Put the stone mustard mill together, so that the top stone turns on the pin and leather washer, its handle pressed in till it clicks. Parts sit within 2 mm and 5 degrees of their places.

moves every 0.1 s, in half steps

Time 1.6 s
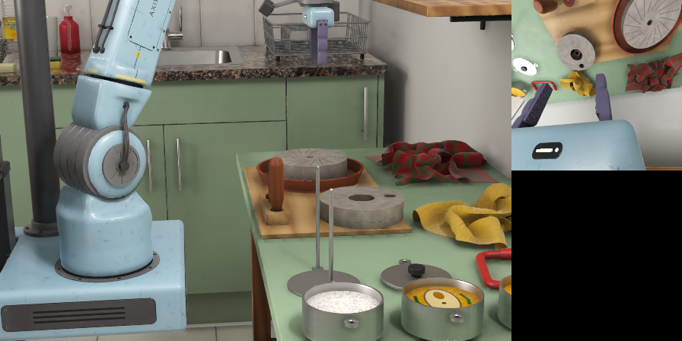C515 R527555655500600500491500600072e467487601

R500500500500500500460
R498506499500506500460
R494514500500514500460
R489522499500524500467
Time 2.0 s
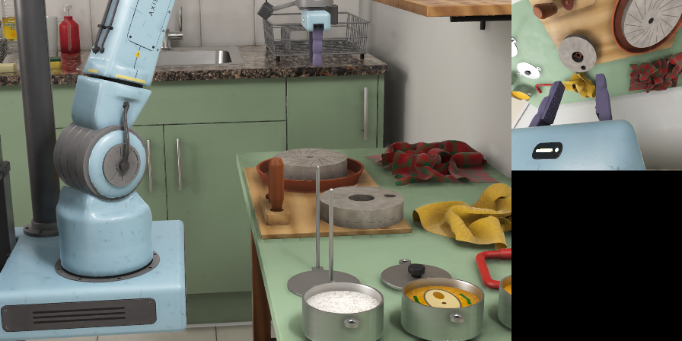C515 R526557655500600500499500600044e467487601

R487530498500532500500
R486534496500536500500
R485536498500538500500
R485534498500538500500
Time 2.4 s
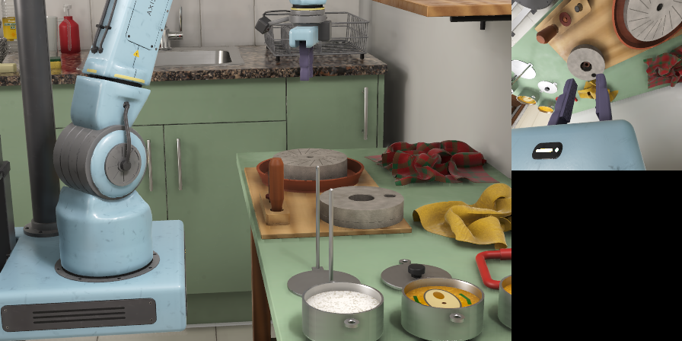C515 R523564655500600500526500597031e465487602

R485534498500538500500
R484536496500538500500
R484536496500536500500
R484536496500538500500
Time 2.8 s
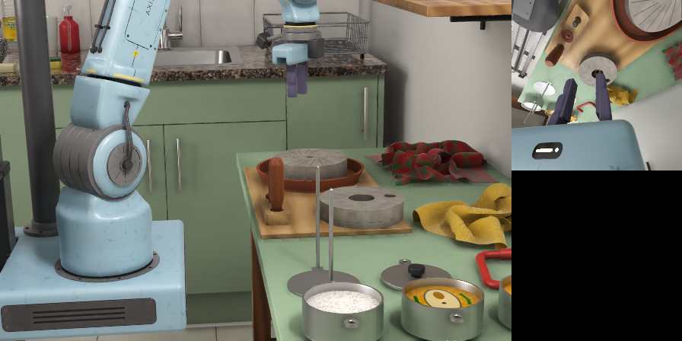C515 R520572654500600500552500585031e464487603

R485534498500538500500
R485536498500538500500
R484536496500538500500
R482538497500536500500
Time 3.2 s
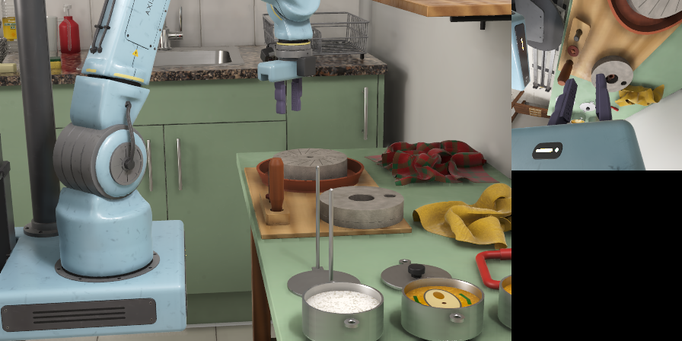C515 R516580653500600500574500567031e464487605

R480538497500538500500
R480538497500538500500
R480540496500536500500
R480542496500536500500
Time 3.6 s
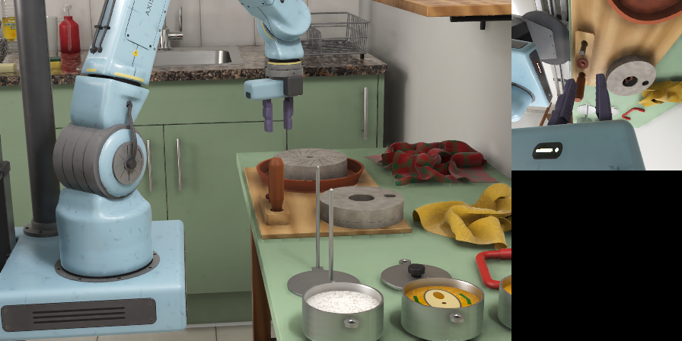C515 R512589652501600500590500543031e463488608

R480540496501538502500
R478540496500538500500
R480540496500536500500
R483534499500530500500
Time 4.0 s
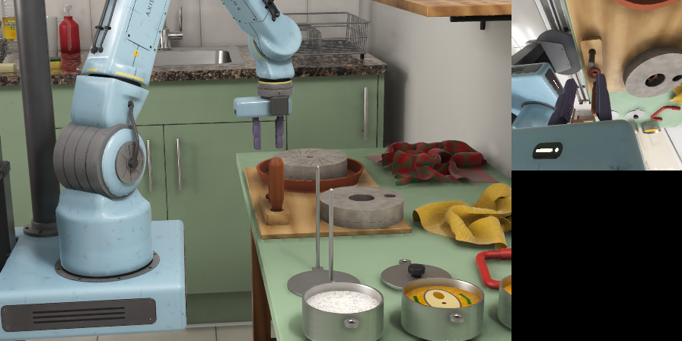C515 R507598652500600500599500517031e463489612

R489526497500524500500
R492514500500514500500
hold
hold
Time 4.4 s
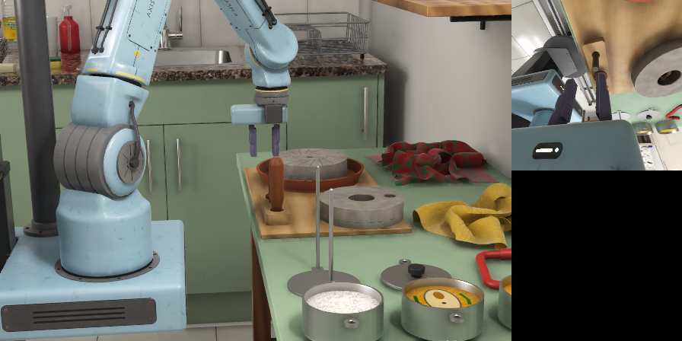C515 R506600652500600500600500508031e463490614

R501502498500500500500
R507518496
R511534495500498500500
R507542496
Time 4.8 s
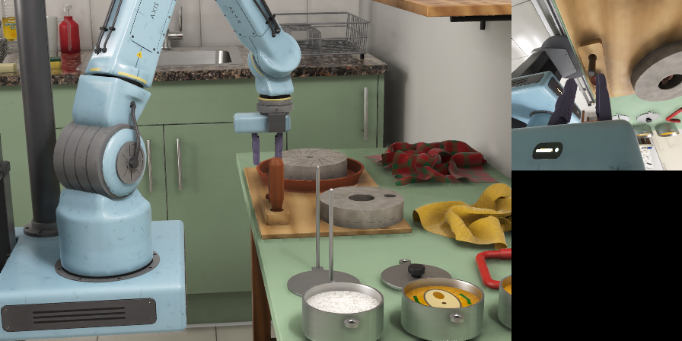C515 R507605651500600500600500508031e465492616

R501540498
R498538499
R498532499
R500518500
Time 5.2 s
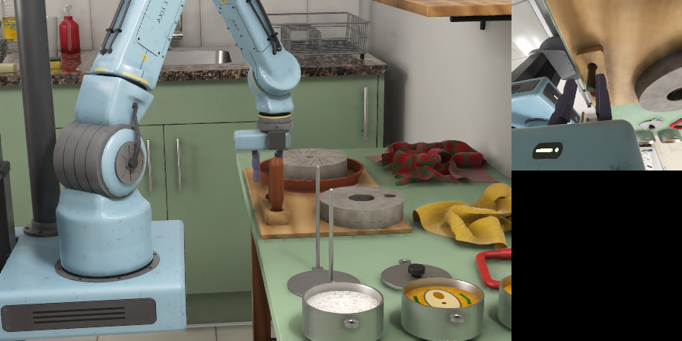C515 R507613650500600500600500509031e469495620

R500506500
hold
R500500500500500500470
hold
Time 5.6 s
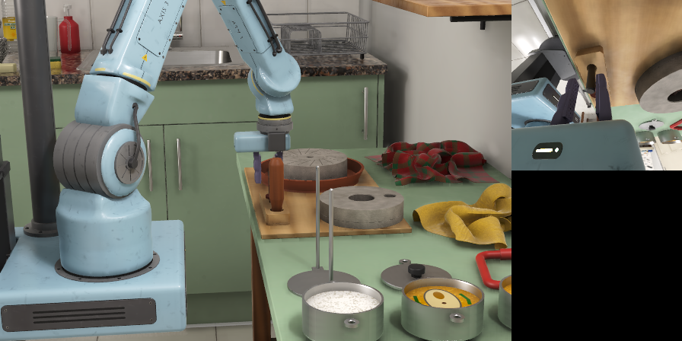C515 R507613650500600500600500509023e469496621

hold
hold
hold
hold
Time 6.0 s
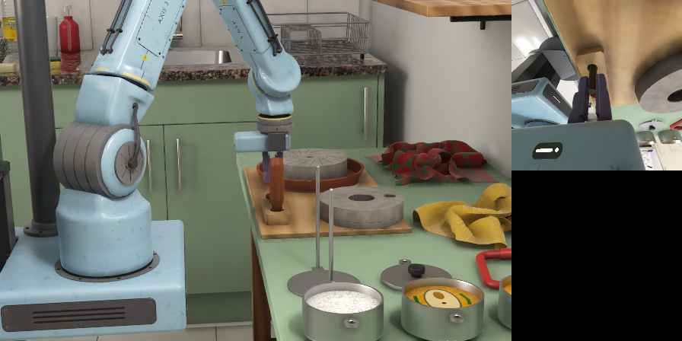C515 R507613650500600500600500509011e469496621

hold
hold
R498472501
R500446506
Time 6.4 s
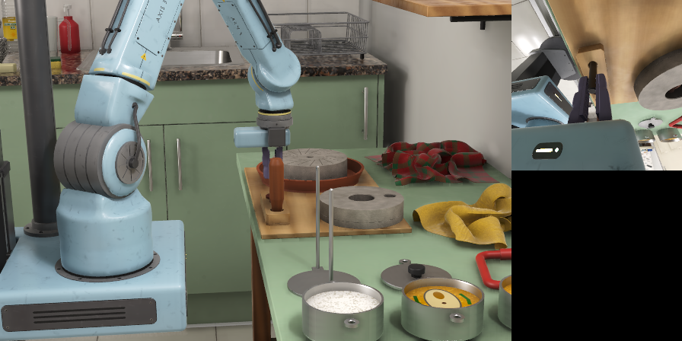C515 R507609651500600500600500509011e468495619

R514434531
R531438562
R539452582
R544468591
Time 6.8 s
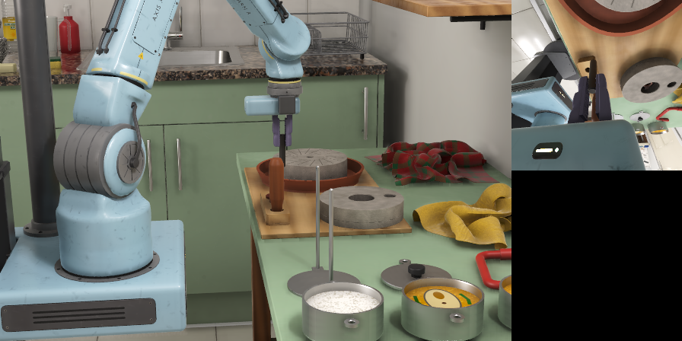C515 R513597664500600500600500508011e466494620

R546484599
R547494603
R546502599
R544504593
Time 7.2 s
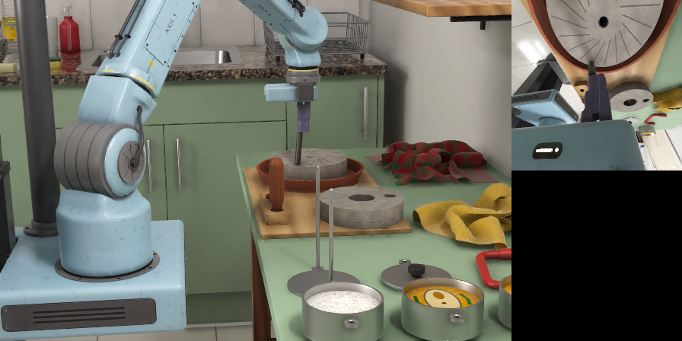C515 R524596687500600499600500509000e472505633

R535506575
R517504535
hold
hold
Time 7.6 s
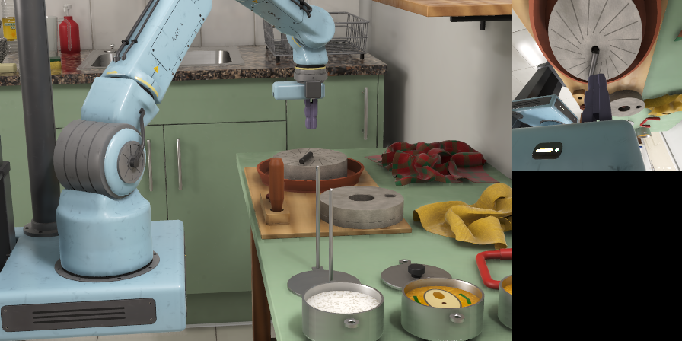C515 R527596694500600500600500509000e475512639

R500502500
R500500500500500500521
R499500496506504500500
R496504493515508502500
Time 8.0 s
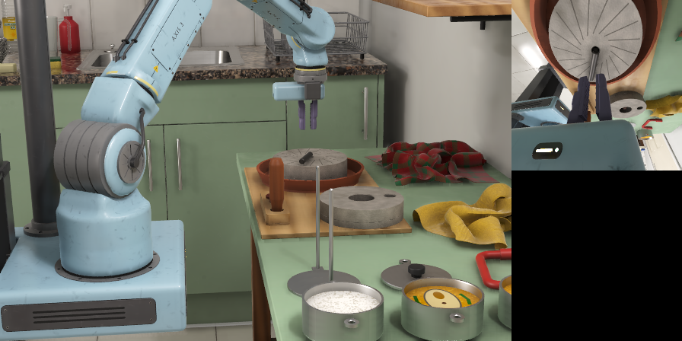C515 R527597693500600503600500507018e475511639

R494504487523510501500
R493506483531514499500
R494506481533516499500
R492506481534516500500
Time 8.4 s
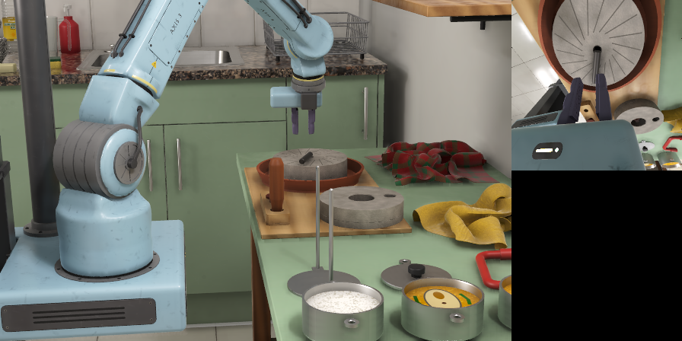C515 R525598690502597525600499496021e476504630

R493506483535516498500
R494506481537516497500
R495506483532514497500
R495504485528514496500
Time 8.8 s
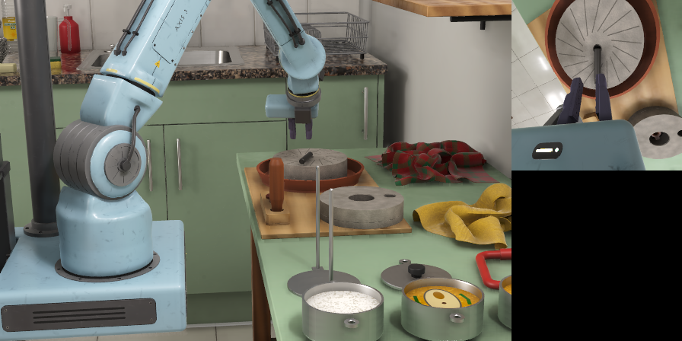C515 R524600686508587548599500484021e480499617

R497504488524512495500
R498502488520510496500
R500504492516506497500
R498504494514506498500
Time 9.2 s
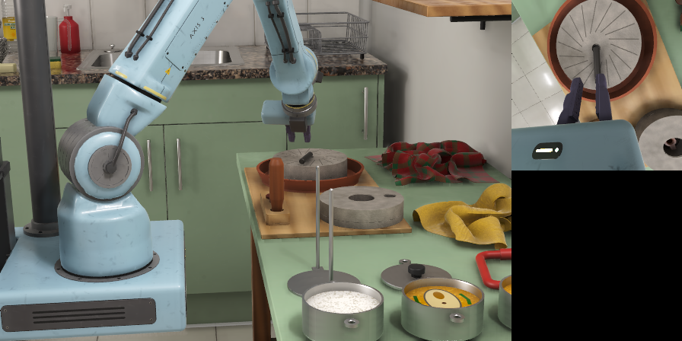C515 R523600683514580559597500477021e491500603

R498506492512506498500
R495502491512506497500
R497500490517508495500
R497500488521510494500e584570419
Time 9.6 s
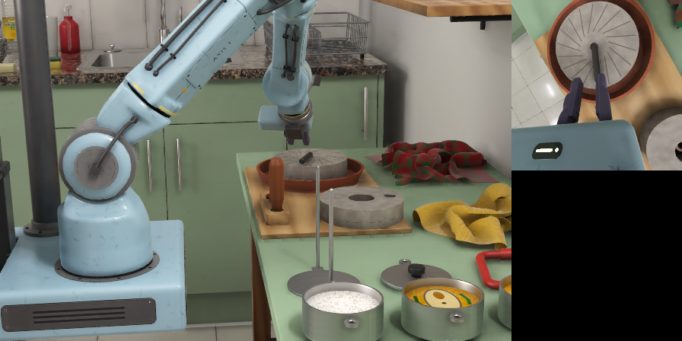C515 R523601681520572566596500471021e508509587

R498500488523510493500e569570431
R495500491521508494500e554564449
R498500492515506495500e538548466
Re520526484
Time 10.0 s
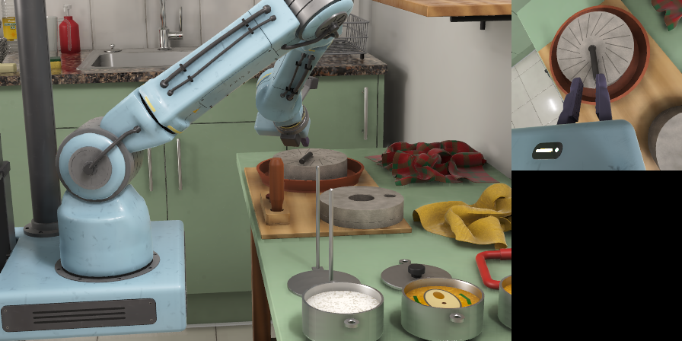C515 R522600679527562574594500465021e520522575

hold
R500502500500500500500
R500500500
R503506503
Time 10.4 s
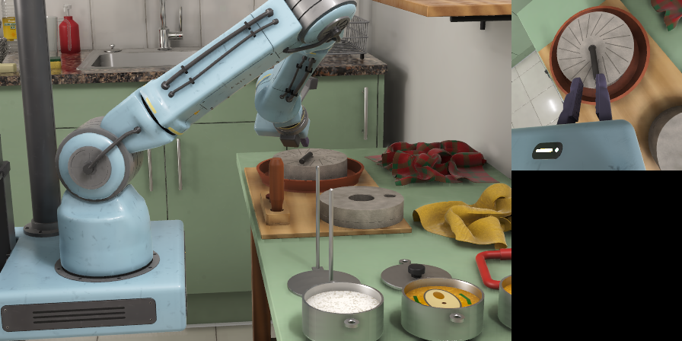C515 R523601679527562574594500465021e521523575

R507518510
R511530516500498500500
R508532512
R504530507
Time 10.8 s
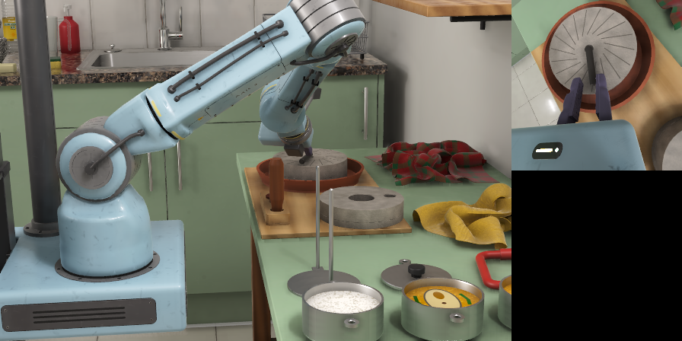C515 R524607681527562574594500466021e525529577

R499528504
R498522501
R498512499
hold
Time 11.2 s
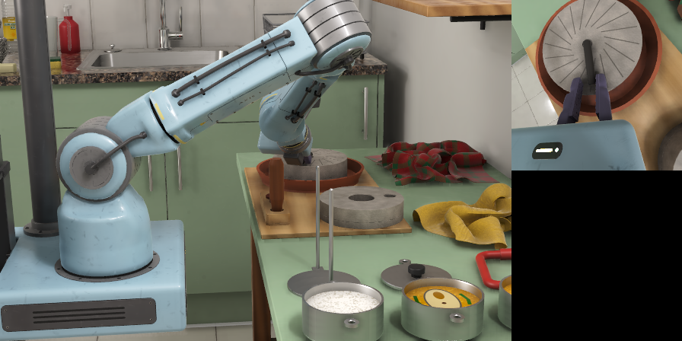C515 R524611682527562574594500466021e527533578

hold
R500500500500500500479
hold
hold
hold
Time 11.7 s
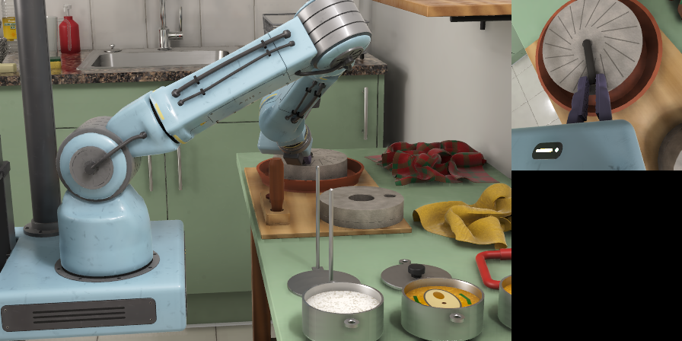C515 R524611682527562574594500466012e527533578

hold
hold
hold
hold
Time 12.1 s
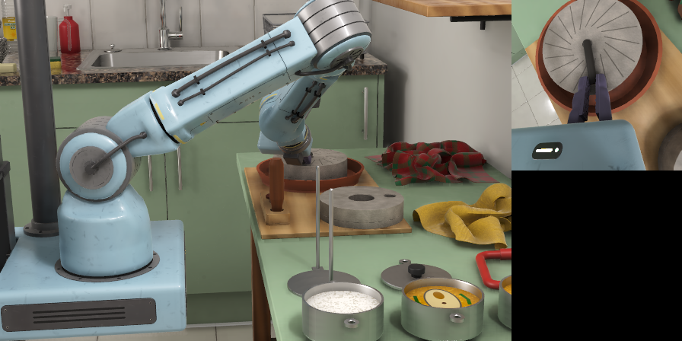C515 R524611682527562574594500466011e527533578

R502484501496498501500
R502470501488496503500
R501472502477494507500
R501480502471492509500
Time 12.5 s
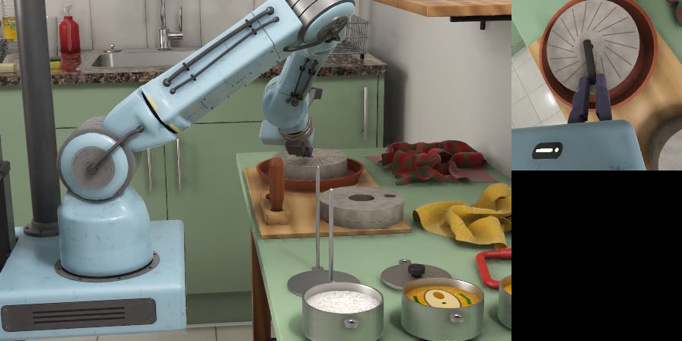C515 R524607682523569569595500469011e519520583

R499488502478494509500
R501492502485496505500
R502492501490498503500
R501494502490498503500
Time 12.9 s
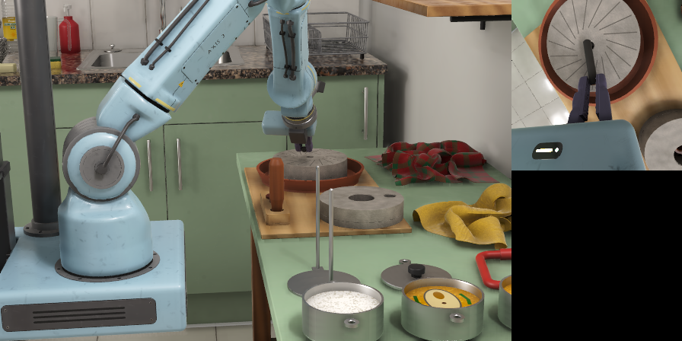C515 R524604682517578560596500473011e502506596

R501502502490498503500
R501498502490498503500
R504486501490498503500e422474567
R503482503488496503500e422480567
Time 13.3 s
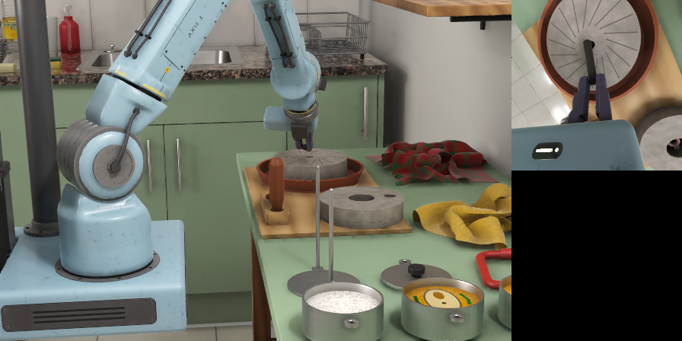C515 R525603683514583554597500475011e487499610

R504488501484496503500e435492561
R504490501482496503500
R503488503478494504500
R506490505471492507500
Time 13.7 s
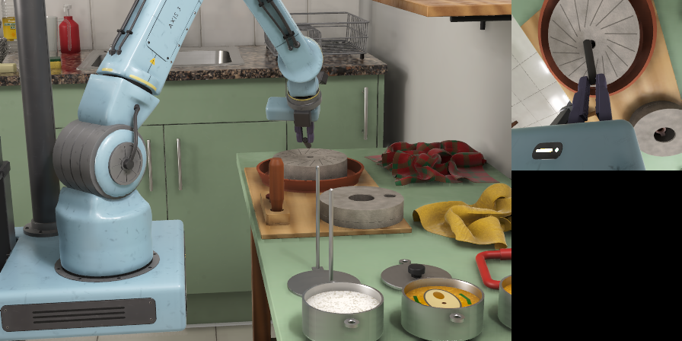C515 R525600684509590543598500479011e476499621

R507488508466492506500
R507486508464492506500
R507486508464492506500
R505488511464490505500
